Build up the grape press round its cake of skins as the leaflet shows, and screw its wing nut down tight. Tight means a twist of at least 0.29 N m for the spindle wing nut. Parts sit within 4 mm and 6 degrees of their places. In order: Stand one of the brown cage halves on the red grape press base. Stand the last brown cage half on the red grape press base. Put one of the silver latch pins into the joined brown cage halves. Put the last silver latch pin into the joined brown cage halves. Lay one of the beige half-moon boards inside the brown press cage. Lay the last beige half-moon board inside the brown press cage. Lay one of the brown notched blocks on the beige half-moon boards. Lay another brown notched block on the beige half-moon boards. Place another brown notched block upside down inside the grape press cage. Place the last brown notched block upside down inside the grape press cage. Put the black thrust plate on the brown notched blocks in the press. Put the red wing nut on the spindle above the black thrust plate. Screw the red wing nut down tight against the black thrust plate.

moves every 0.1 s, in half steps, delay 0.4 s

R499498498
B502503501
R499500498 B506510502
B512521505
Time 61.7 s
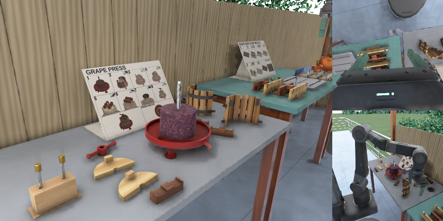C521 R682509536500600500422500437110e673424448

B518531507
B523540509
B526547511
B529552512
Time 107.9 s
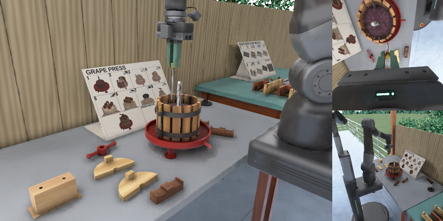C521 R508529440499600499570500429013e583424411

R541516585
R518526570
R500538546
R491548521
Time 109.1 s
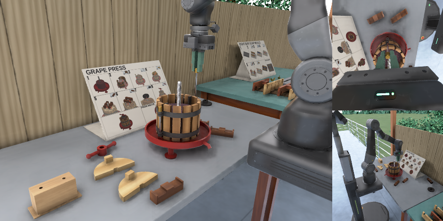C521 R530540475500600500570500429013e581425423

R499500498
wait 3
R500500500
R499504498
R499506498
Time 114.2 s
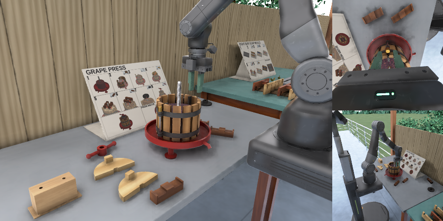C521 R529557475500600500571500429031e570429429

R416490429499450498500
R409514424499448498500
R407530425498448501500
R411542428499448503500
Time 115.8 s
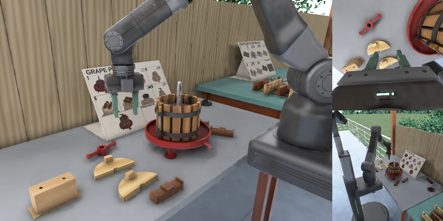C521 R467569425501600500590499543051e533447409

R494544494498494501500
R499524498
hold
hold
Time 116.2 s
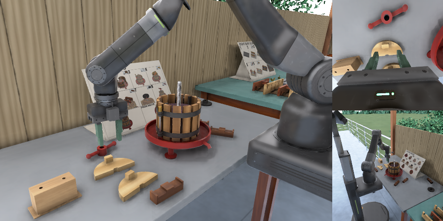C521 R457589417501600500579499561051e519462404

R503498501
hold
hold
hold
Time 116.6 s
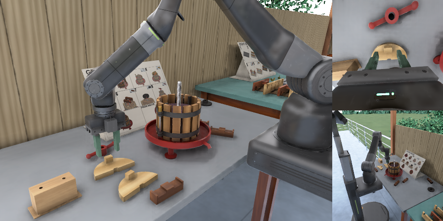C521 R456595416500600500577500563051e515466403

R503498501
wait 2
R504514500
R504532500
R503536501
R501528502
R503514501
hold
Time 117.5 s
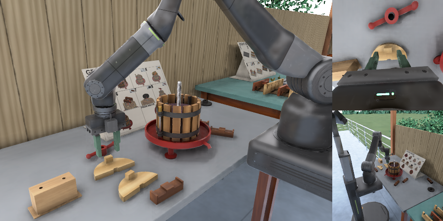C521 R456596416500600500578500563051e515467403

hold
R502498499500500500460
R502498499500500500460
R502498499501500502460
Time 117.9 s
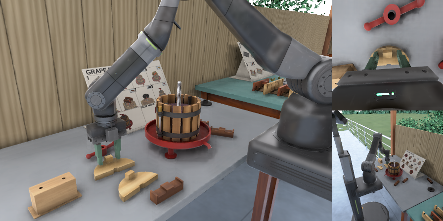C521 R456603416500600500578500563051e512471403

hold
R503498501500500500500
R503498501500500500469
hold
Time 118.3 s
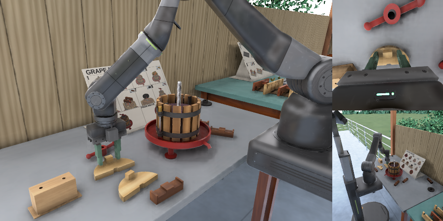C521 R456603416500600500578500563051e512471403

hold
R502496499
R502482499
R503466501
R503462501
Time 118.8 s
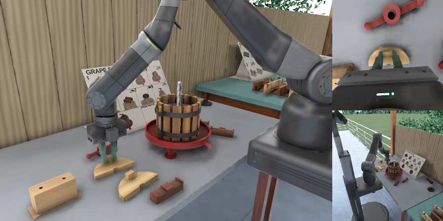C521 R456603416500600500578500563024e512471403

R503468501
R502480499
hold
hold
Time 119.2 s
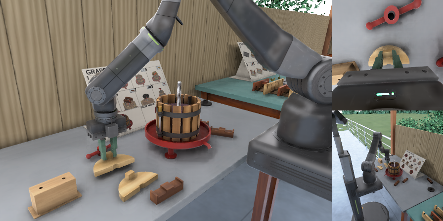C521 R456598416500600500578500563024e514469403

hold
R503480501
R504460503
R507432510
R512410518
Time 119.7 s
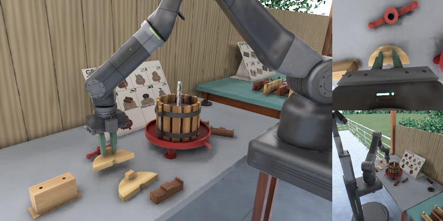C521 R456595416500600500578500563024e516466403

R519396531499498498500
R527394542
R535400556500498500500
R541408567500496500500
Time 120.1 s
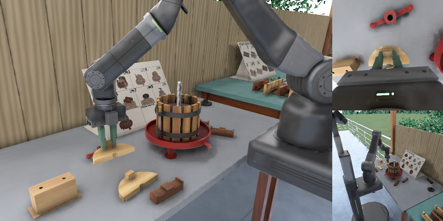C521 R456587417500600500577500563024e519461404

R548420576
R552430583502496499500
R557442588502496499500
R560454590500496500500
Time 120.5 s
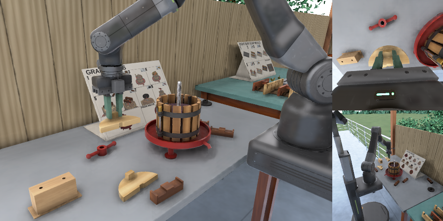C521 R462565426500600500577500564024e532448409

R565464594500496500500
R568474595502494499500
R569488590502494499500
R571504580
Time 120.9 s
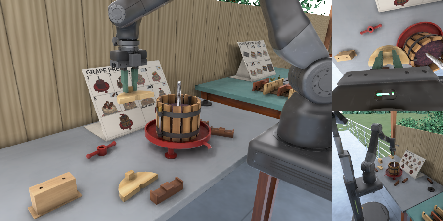C521 R472550444500600500575500566024e545439417

R564520559500498500500
R555532534500496500500
R545538503
R537538480
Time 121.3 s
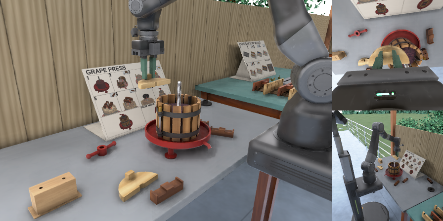C521 R487544464500600500572500569024e554435425

R528530476
R519520481
R510508490
hold
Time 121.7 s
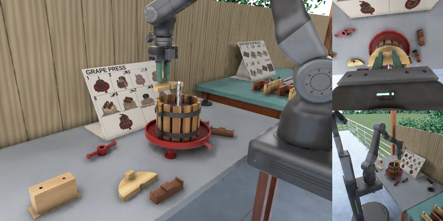C521 R499551472500600499571500571024e556434429

hold
hold
R505500497
R506502494
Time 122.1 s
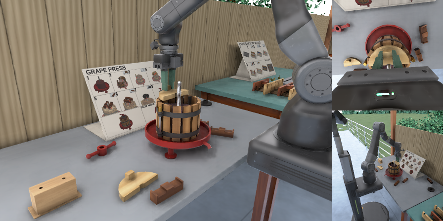C521 R503556468500600500571500571024e557434428

R506502494
R506502494
R504504495
R504506498
R502508499
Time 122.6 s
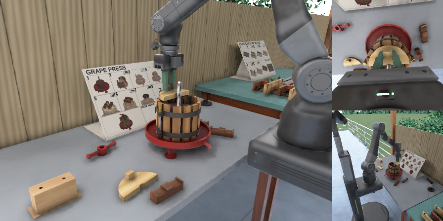C521 R503556468500600500571500571024e557434428

R502510499
R502510499
R503510501
R503510501
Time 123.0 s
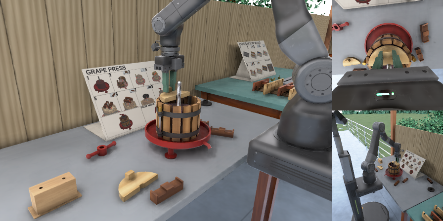C521 R504558467500600500571500571024e557434427

R502510499
R502510499
R502510499
R502510499
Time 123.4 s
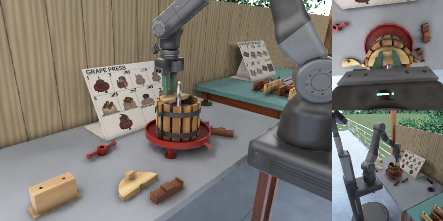C521 R504560467500600500571500571024e555435428

R504510498
R504510498
R502508499
R503508501
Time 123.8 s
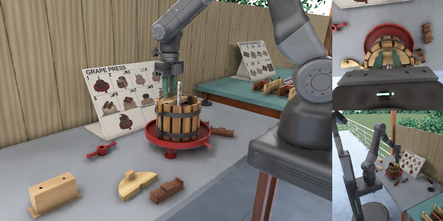C521 R503563467500600500571500571024e553436429

R503506501
R502502499
hold
hold
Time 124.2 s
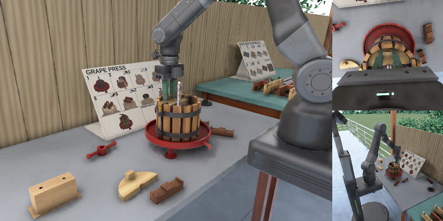C521 R504565467500600500571500571024e552437429

hold
R502500499500500500514
R502500499500500500510
hold
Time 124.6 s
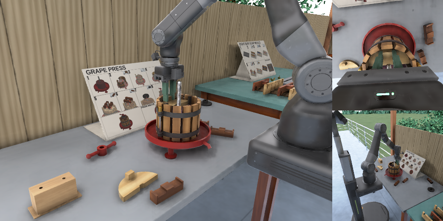C521 R504566467500600500571500571024e551437430

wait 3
R503488501
R503470501
R502448499
R503426496
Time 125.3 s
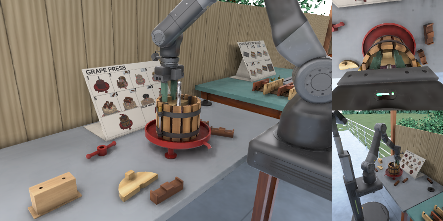C521 R504567467500600500571500571034e551438430

R500410491
R494404481
R489418463500498500516
R481442444
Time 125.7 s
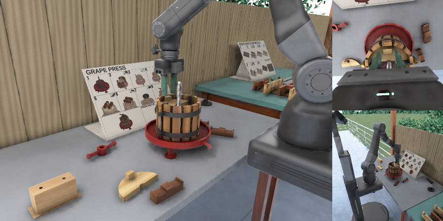C521 R503558467500600500571500571034e555435428

R474476427500496500500
R467508411500496500500
R464532401500496500500
R466550400500496500500
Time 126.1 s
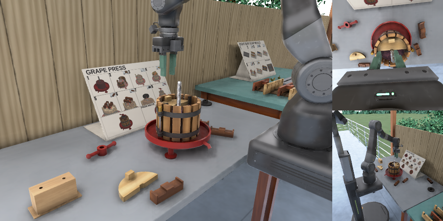C521 R501540461500600500570500571036e566429422

R466564404498494501500
R467572409
R468578412498496501500
R471582413500496500500
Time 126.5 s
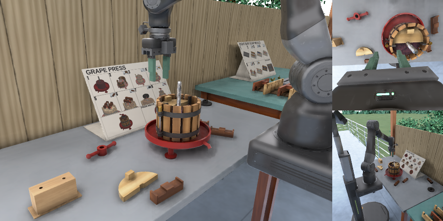C521 R494543442500600501568499573050e565429415

R471584418500496500500
R473586421498496501500
R473590426498496501500
R475590429498496501500
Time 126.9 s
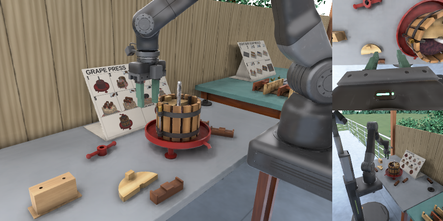C521 R486559422500600501565499576050e552434408

R479584441
R485574456
R490558469499498503500
R496540484
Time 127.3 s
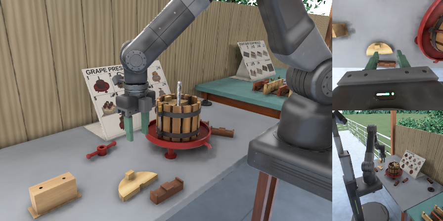C521 R480578404501600501563499578050e537444398

R499520494
hold
R502500499
hold
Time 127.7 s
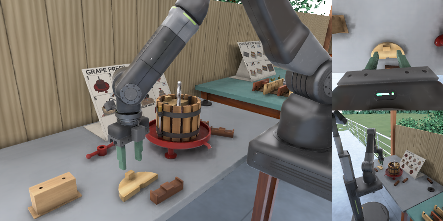C521 R477593395500600500562500579050e526455390

hold
R502516504500502500500
R502532504
R503536501
R503528501
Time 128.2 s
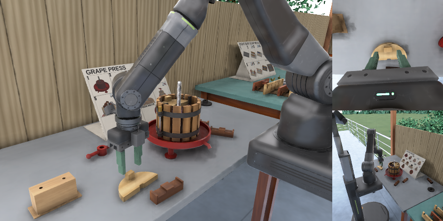C521 R476595395500600500562500579050e525457390

R503516501
hold
hold
R503498501500500500460
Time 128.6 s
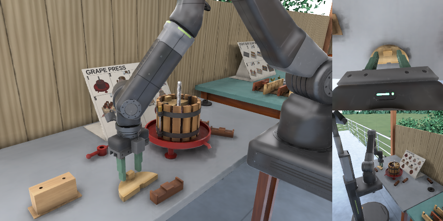C521 R477601395500600500562500578050e522461389

R503498501500500500460
R500498500500500500460
hold
hold
R503498501500500500467
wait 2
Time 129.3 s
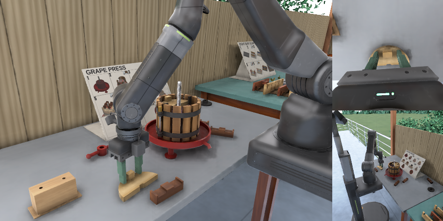C521 R477603395500600500562500578050e520463389

R503496501
R503482501
R503466501
R502462499
R502470499
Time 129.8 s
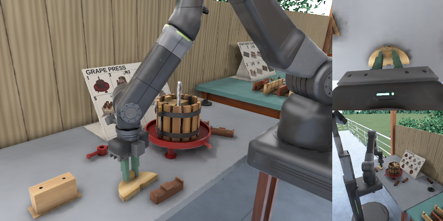C521 R476603395500600500562500578024e520463389

R500482500
hold
R503498501
hold
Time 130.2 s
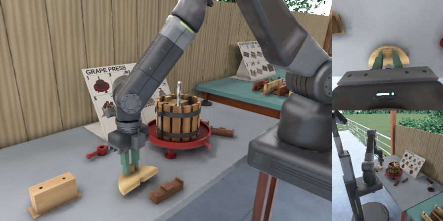C521 R477597395500600500562500578024e523459389

R504496500
R509482495500502500500
R518462490500508500500
R535434490500524500500
R552414495500542500500
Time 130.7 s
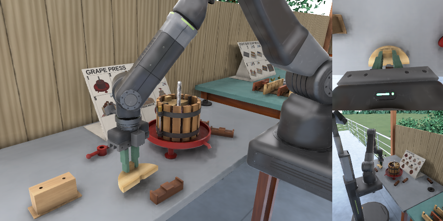C521 R477595395500600500562500578024e525457390

R564406509500564500500
R567412523500580500500
R564424534499588498500
R559436541499590498500
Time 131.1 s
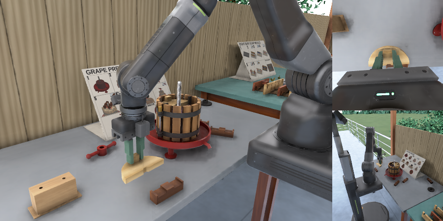C521 R482585393500600500572500569024e531451390

R555444543500592500500
R553450547502592499500
R551456548501590497500
R547460549499590498500
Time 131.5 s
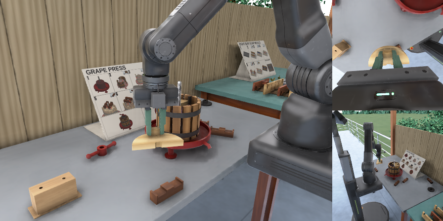C521 R496567399500600500599500516024e550436395

R548464551500592500500
R547468554502592499500
R543470554502590499500
R541474555500590500500
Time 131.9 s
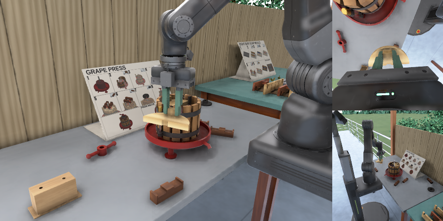C521 R507557408500600500586500449024e565429401

R542478557500590500500
R540482558500590500500
R535488561502590499500
R532494562502588499500
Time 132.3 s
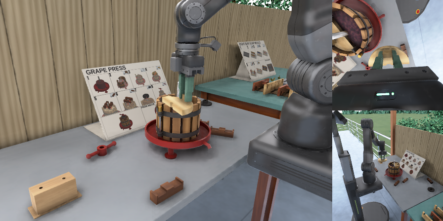C521 R516550420500600500534500406024e578425406

R526504561500580500500
R515516558500568500500
R495532550502544499500
R477540542502520499500
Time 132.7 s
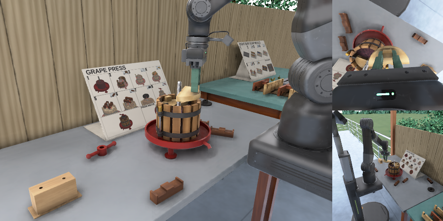C521 R525547433500600500466500406024e586423410

R476534531
R482522521
R491510509
hold
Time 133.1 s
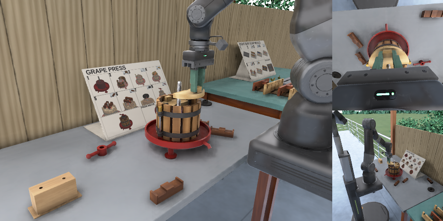C521 R526552445501600500430500429024e581424413

hold
hold
R501500502
R498502505
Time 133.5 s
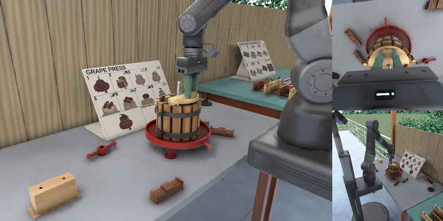C521 R522556449501600500429500429024e572426417

R497504506
R497506504500502500500
R501508502
R502510499
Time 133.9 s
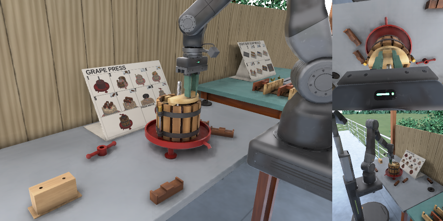C521 R522556449501600500429500429024e572427417

R502510499
R502510499
R503510501
R503510501
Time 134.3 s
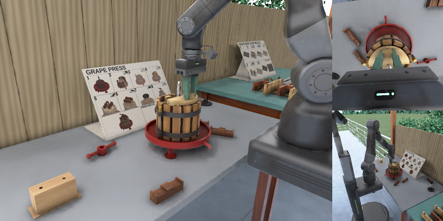C521 R522558450501600500429500430024e570427418

R502510499
R502512499
R502510499
R502510499
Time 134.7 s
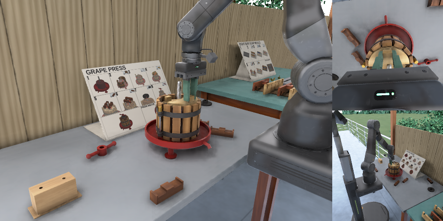C521 R522560450501600500429500430024e568428418

R502510499
R501510502
R501510502
R502508499
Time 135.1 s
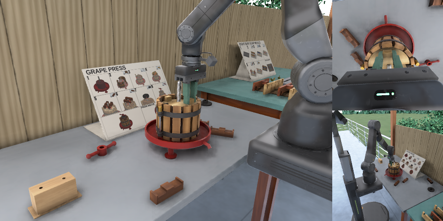C521 R522563449501600500429500430024e566429419

R502506499
hold
hold
R502500499500500500514
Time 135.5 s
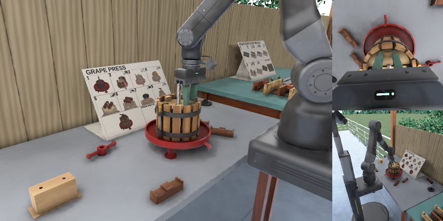C521 R522566450501600500429500430024e564430420

R502500499500500500510
hold
hold
hold
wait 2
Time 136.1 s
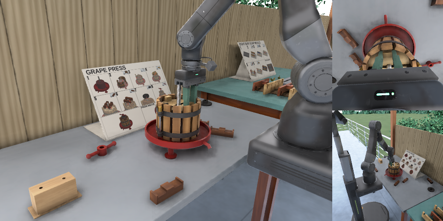C521 R522566449501600500429500430024e563430420

R500486500
R503468501
R505448502
R508434502500504500500
R530436509500518500500
R556446520500534500540
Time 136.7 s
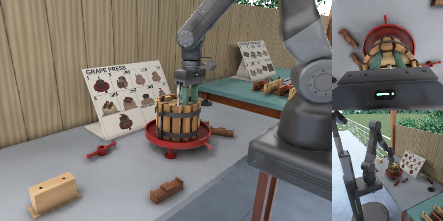C521 R522565449501600500429500430034e563430420

R583466532500550500540
R602486540500564500540
R605508547500570500540
R601532552500570500540
